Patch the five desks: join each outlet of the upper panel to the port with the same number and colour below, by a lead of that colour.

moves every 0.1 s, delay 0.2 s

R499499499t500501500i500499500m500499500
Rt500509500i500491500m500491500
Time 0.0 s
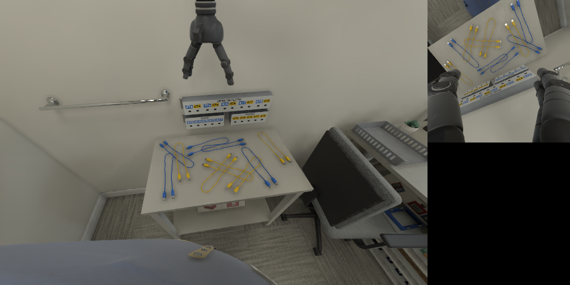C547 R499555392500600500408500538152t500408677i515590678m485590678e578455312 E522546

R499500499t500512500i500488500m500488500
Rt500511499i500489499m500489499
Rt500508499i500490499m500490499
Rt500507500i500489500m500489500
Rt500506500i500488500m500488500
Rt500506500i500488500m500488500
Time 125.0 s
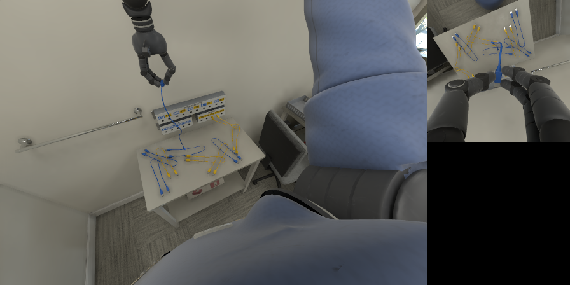C552 R450575396499600510400500493009t500482676i515515678m485514677e559478381 E473551

hold
hold
hold
hold
hold
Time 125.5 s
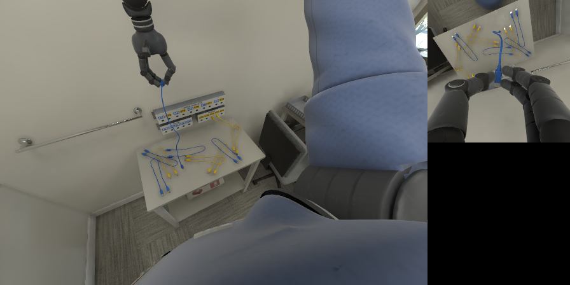C552 R450575396499600510400500493009t500482676i515515678m485514677e559478381 E473551

hold
hold
hold
hold
hold
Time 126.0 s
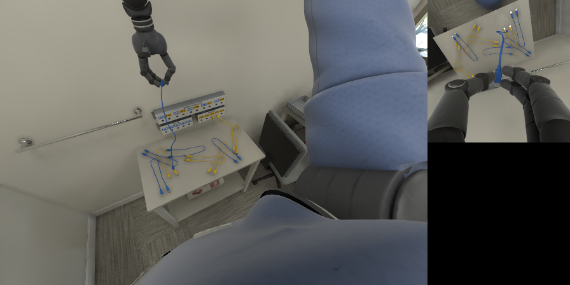C552 R450575396499600510400500493009t500482676i515515678m485514677e559478381 E473551

hold
hold
hold
hold
hold
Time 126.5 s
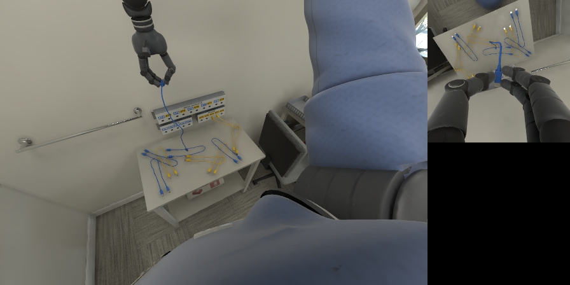C552 R450575396499600510400500493009t500482676i515515678m485514677e559478381 E473551

hold
hold
hold
hold
hold
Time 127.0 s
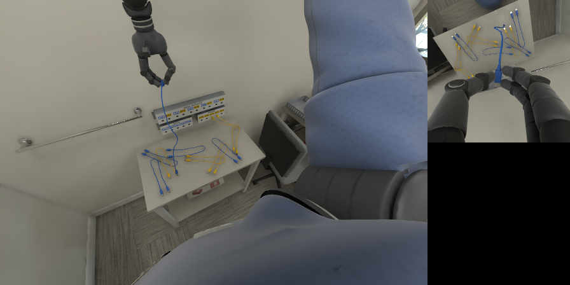C552 R450575396499600510400500493009t500482676i515515678m485514677e559478381 E473551

hold
hold
hold
hold
hold
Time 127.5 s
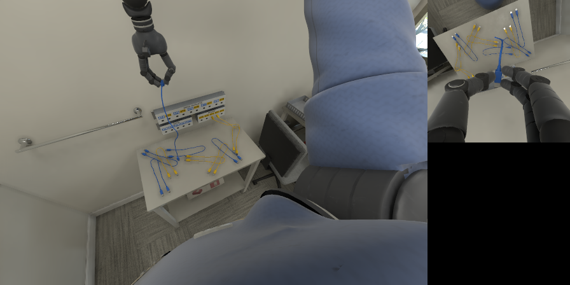C552 R450575396499600510400500493009t500482676i515515678m485514677e559478381 E473551

hold
hold
hold
hold
hold
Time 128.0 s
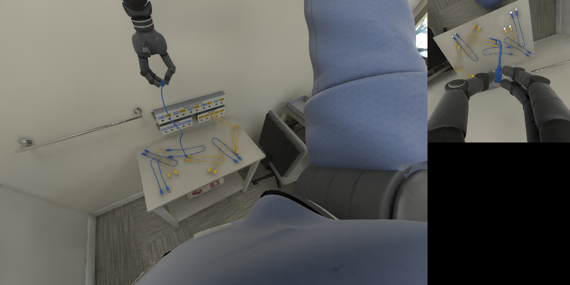C552 R450575396499600510400500493009t500482676i515515678m485514677e559478381 E473551

hold
hold
hold
hold
hold
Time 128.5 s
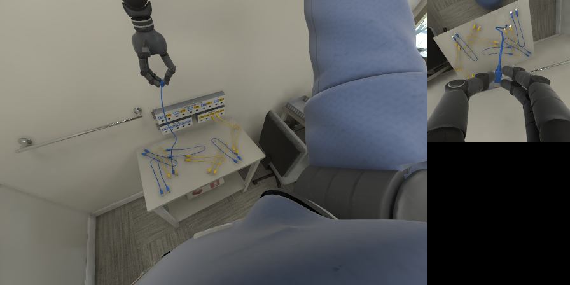C552 R450575396499600510400500493009t500482676i515515678m485514677e559478381 E473551

hold
hold
hold
hold
hold
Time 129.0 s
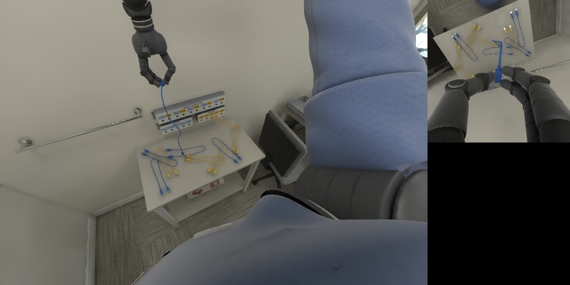C552 R450575396499600510400500493009t500482676i515515678m485514677e559478381 E473551

hold
hold
hold
hold
hold
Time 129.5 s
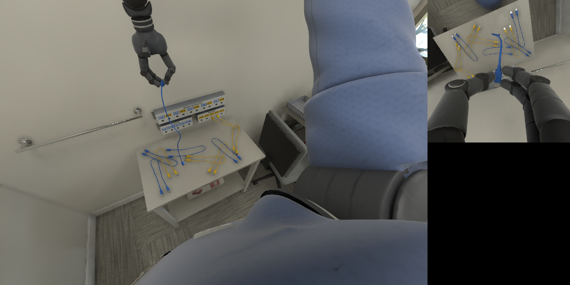C552 R450575396499600510400500493009t500482676i515515678m485514677e559478381 E473551

hold
hold
hold
hold
hold
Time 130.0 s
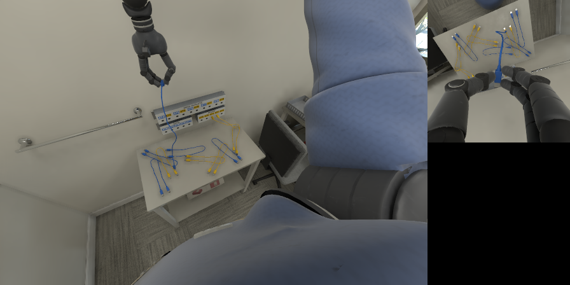C552 R450575396499600510400500493009t500482676i515515678m485514677e559478381 E473551

hold
hold
hold
hold
hold
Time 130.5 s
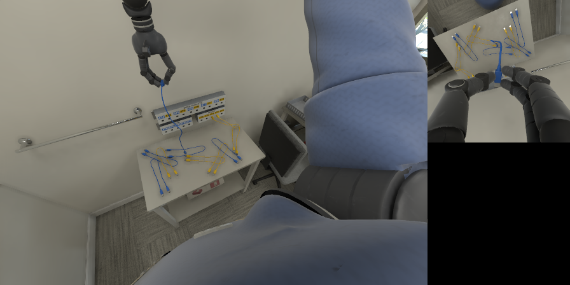C552 R450575396499600510400500493009t500482676i515515678m485514677e559478381 E473551

hold
hold
hold
hold
hold
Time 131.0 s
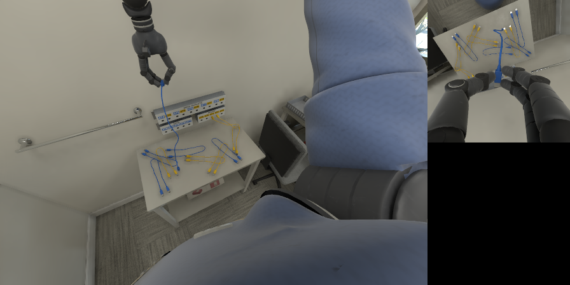C552 R450575396499600510400500493009t500482676i515515678m485514677e559478381 E473551

hold
hold
hold
hold
hold
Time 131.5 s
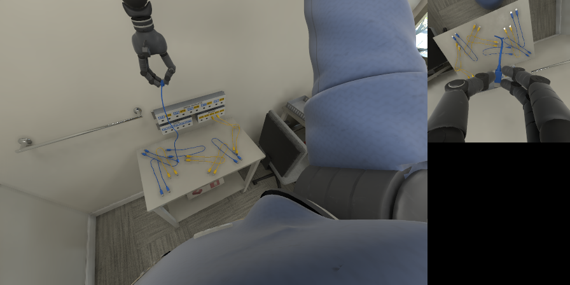C552 R450575396499600510400500493009t500482676i515515678m485514677e559478381 E473551

hold
hold
hold
hold
hold
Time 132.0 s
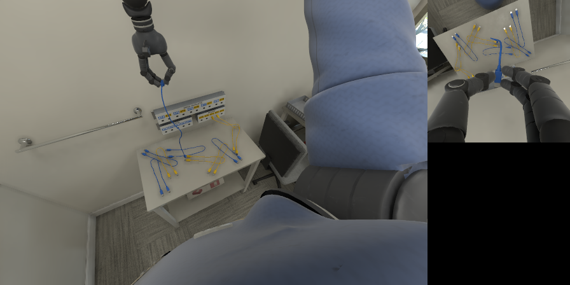C552 R450575396499600510400500493009t500482676i515515678m485514677e559478381 E473551

hold
hold
hold
hold
hold
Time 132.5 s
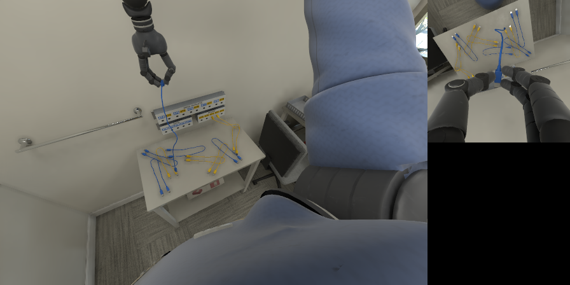C552 R450575396499600510400500493009t500482676i515515678m485514677e559478381 E473551

hold
hold
hold
hold
hold
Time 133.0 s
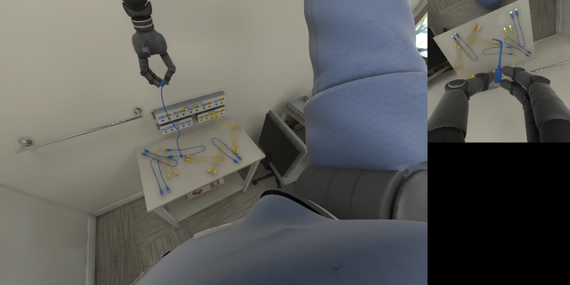C552 R450575396499600510400500493009t500482676i515515678m485514677e559478381 E473551

hold
hold
hold
hold
hold
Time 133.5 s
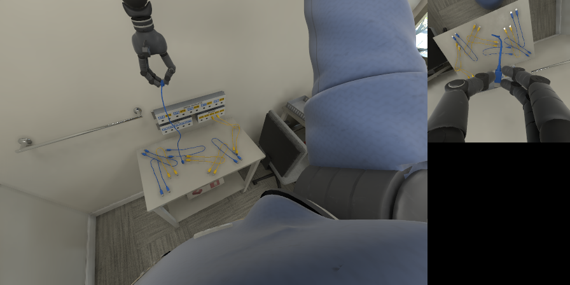C552 R450575396499600510400500493009t500482676i515515678m485514677e559478381 E473551

hold
hold
hold
hold
hold
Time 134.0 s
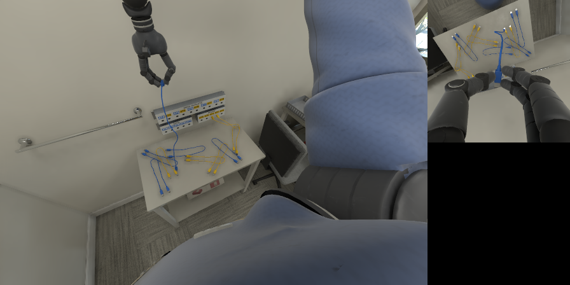C552 R450575396499600510400500493009t500482676i515515678m485514677e559478381 E473551

hold
hold
hold
hold
hold
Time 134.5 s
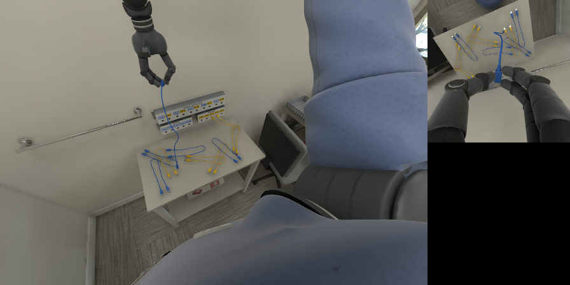C552 R450575396499600510400500493009t500482676i515515678m485514677e559478381 E473551

hold
hold
hold
R511495498e510492495
R524491499e522482487
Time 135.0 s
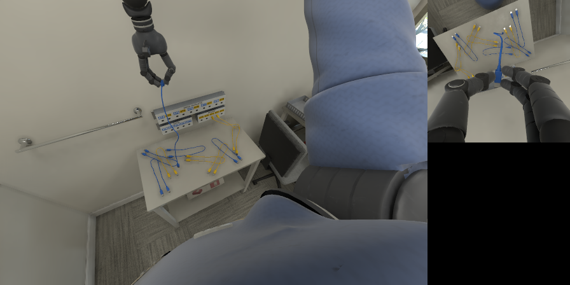C552 R450575396499600510400500493009t500482676i515515678m485514677e559478381 E473551

R541493499t500512495e536474479
R552499498t500511496m500493498e545473475
R558501499t500512495e551486481
R555502500t500514494i500488495m500491497e551502490
R544503501t500515493i500487494m500489496
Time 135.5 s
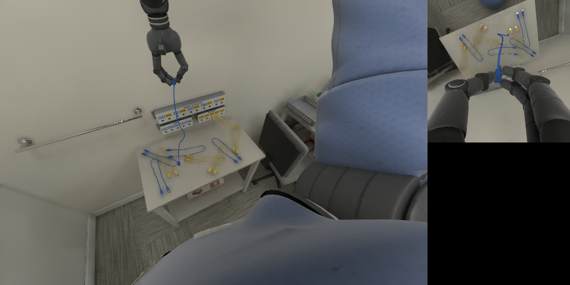C552 R469574396499599510400500493009t500482676i515515678m485514678e579466371 E473551

R530502500t500513495i500488495m500491497
R514500499t500515494i500487494m500490496
Rt500511496i500490496m500493497
hold
R499498497500500499500
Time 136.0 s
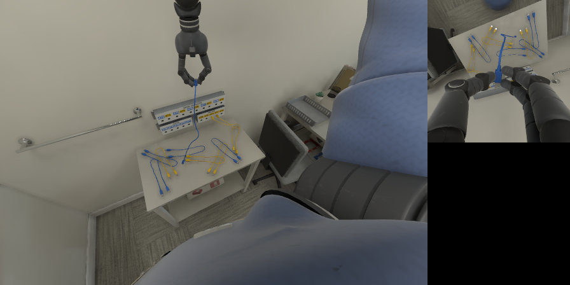C552 R486575397498600510400499493009t500483676i515515677m485514678e592469369 E473551

hold
hold
hold
hold
hold
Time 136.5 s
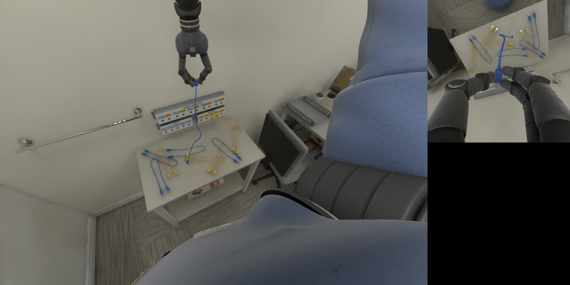C552 R486575397499600510400500493009t500482676i515515678m485514678e592469369 E473551

hold
hold
hold
hold
hold
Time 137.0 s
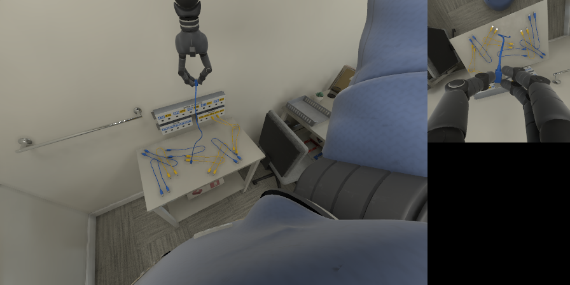C552 R486575397499600510400500493009t500482676i515515678m485514678e592469369 E473551

hold
hold
hold
hold
hold
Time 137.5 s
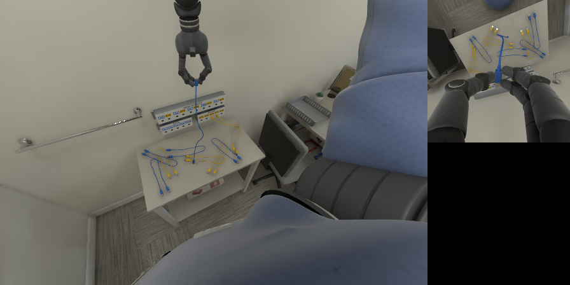C552 R486575397499600510400500493009t500482676i515515678m485514678e592469369 E473551

hold
hold
R499510499
R499523500e499512510
R500539504e497519515
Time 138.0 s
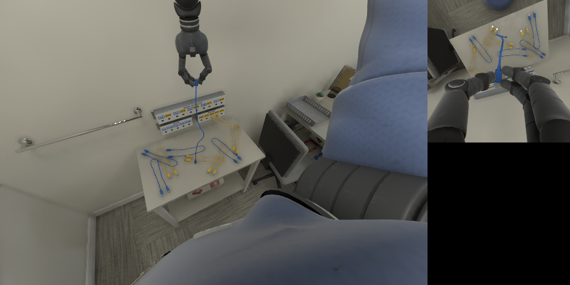C552 R486575397499600510400500493009t500482676i515515678m485514678e591470370 E473551

R500550508m500492497e497526519
R502559516500498500500t500514494i500488495m500491496e497533522
R503560524500497500500t500515494i500487495m500489496e497535522
R504559530500495501500t500516493i500486494e497536521
R504556532501493501500e497535519
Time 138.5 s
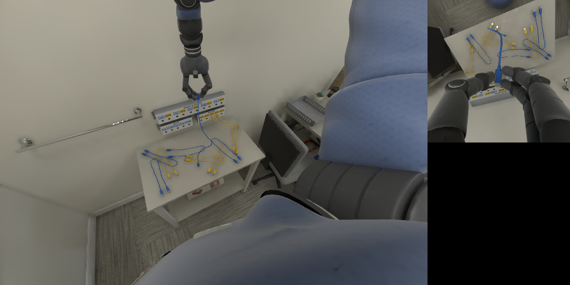C552 R486601403500600509400501492009t500482676i515515678m485514677e588483379 E473551

R505555535501493501500e496535518
R504553537501494501500e494535518
R502554538501493501500e489536518
R497556535502493501500e484535517
R487557528501492501500e474537518
